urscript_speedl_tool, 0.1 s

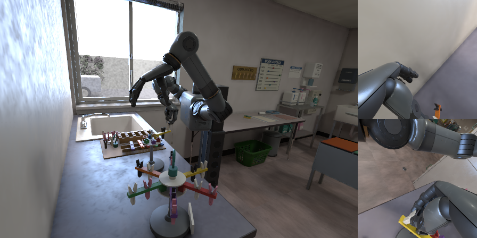R -34 302 969, -11 99 -3, 81 7 -58, 4, tips 17 36 123, 24 56 125, 6 57 125, -14 43 56. L -88 121 601, 0 100 0, 97 0 25, 96, tips 17 13 122, 29 -106 123, 6 -107 125, -18 -107 121. Base. Camera 535, 2 28 96, 100 -6 0

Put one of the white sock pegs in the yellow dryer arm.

speedl(in_tool([0.003, -0.003, 0.063, 0.00, 0.00, 0.00]), a=5) # right
rq_move(255) # right
set_thumb([0.000, 0.000, 0.000]) # right
set_index([0.000, 0.000, 0.000]) # right
set_middle([0.000, 0.000, 0.000]) # right
set_ring([0.000, 0.000, 0.000]) # right
speedl(in_tool([0.000, 0.000, 0.000, 0.00, 0.00, 0.00]), a=5) # left
rq_move(0) # left
set_thumb([0.000, 0.000, 0.000]) # left
set_index([0.000, 0.000, 0.000]) # left
set_middle([0.000, 0.000, 0.000]) # left
set_ring([0.000, 0.000, 0.000]) # left
set_base([0.000, 0.000, 0.00])
